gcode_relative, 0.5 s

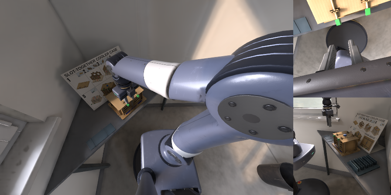R 294 226 1033, 0 -1 -100, 69 -72 0, 30. Base. Camera 10 150 1486, 54 -3 -84, -5 -100 0

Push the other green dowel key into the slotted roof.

M2
